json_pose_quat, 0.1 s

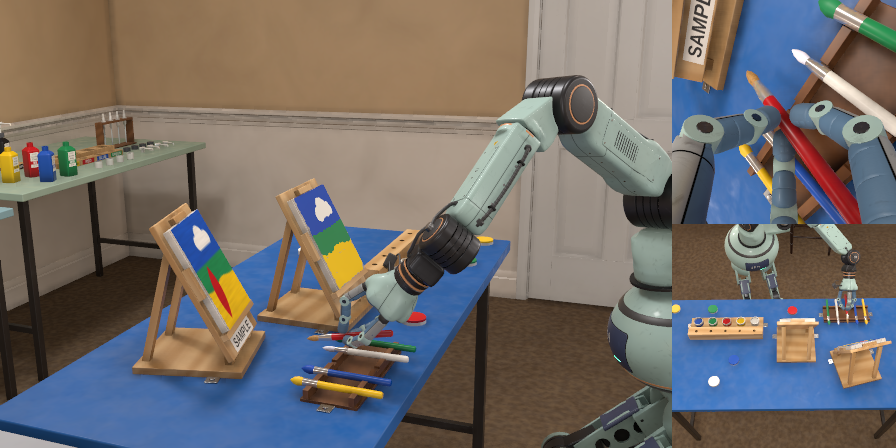R 566 355 77, 67 -21 -71, -69 19 -70, 10, tips 0 -12 145, 12 7 146, -11 7 146. Base. Camera 427 1634 608, 12 -96 -25, -99 -12 -1
{"arm": {"position": [0.566, 0.355, 0.077], "rotation": [0.220, -0.558, 0.739, -0.307], "gripper": 0.010, "thumb": [0.000, -0.012, 0.145], "index": [0.012, 0.007, 0.146], "middle": [-0.011, 0.007, 0.146]}, "base": [0.000, 0.000, 0.000]}

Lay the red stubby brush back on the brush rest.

{"arm": {"position": [0.565, 0.315, 0.101], "rotation": [0.173, -0.527, 0.774, -0.305], "gripper": 0.000, "thumb": [0.000, -0.007, 0.143], "index": [0.003, 0.002, 0.141], "middle": [-0.003, 0.002, 0.142]}}
